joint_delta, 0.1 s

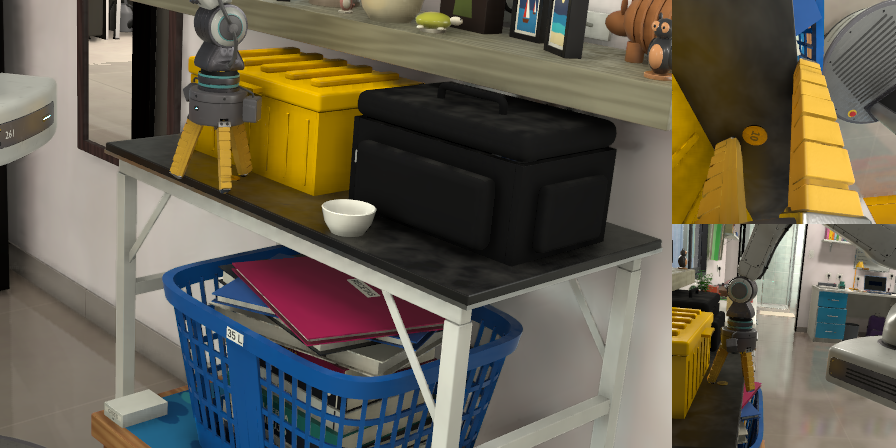R joints -41 55 106 19 72, 375 275 752, 0 0 -100, -52 -85 0, 93. Torso joints 471. Camera 828 -1359 1230, -15 94 -30, 98 18 7

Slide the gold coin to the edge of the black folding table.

R506493532478495499
